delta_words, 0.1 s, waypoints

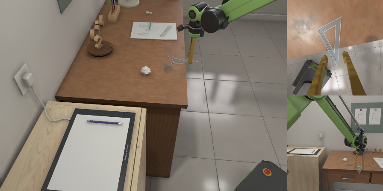R 253 728 1044, -1 100 0, 10 0 99, 49. Camera 755, 0 70 72, 100 0 0

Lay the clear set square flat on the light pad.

R left 2 down 14 cw 1
